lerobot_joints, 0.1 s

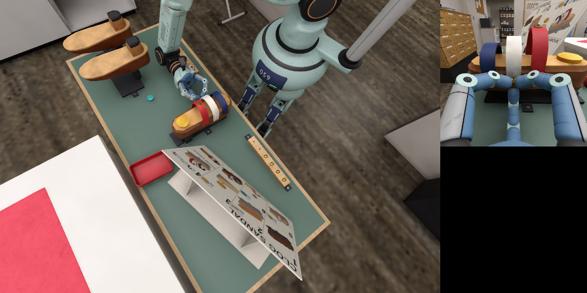R joints 45 72 90 61 101 -49, 396 -116 82, 24 97 0, 85 -20 -49, 7, tips 0 -12 131, 10 5 131, -10 6 131. Torso joints 315. Base. Camera 708 184 746, -31 -17 -94, -65 75 7
{"j1.pos": 44.6, "j2.pos": 71.5, "j3.pos": 89.9, "j4.pos": 60.8, "j5.pos": 100.7, "j6.pos": -48.8, "grip.pos": 5, "thumb_x.pos": 0.0, "thumb_y.pos": -11.6, "thumb_z.pos": 131.4, "index_x.pos": 10.2, "index_y.pos": 5.4, "index_z.pos": 131.1, "middle_x.pos": -10.4, "middle_y.pos": 5.8, "middle_z.pos": 131.2, "t1.pos": 315.0, "forward.pos": 0.0, "left.pos": 0.0, "turn_left.pos": 0.0}

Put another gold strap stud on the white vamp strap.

{"j1.pos": 44.3, "j2.pos": 71.3, "j3.pos": 90.4, "j4.pos": 61.0, "j5.pos": 100.5, "j6.pos": -49.0, "grip.pos": 0, "thumb_x.pos": 0.0, "thumb_y.pos": -6.0, "thumb_z.pos": 128.1, "index_x.pos": 4.1, "index_y.pos": 0.8, "index_z.pos": 126.2, "middle_x.pos": -4.2, "middle_y.pos": 1.1, "middle_z.pos": 126.3, "t1.pos": 315.0, "forward.pos": 0.0, "left.pos": 0.2, "turn_left.pos": 0.0}
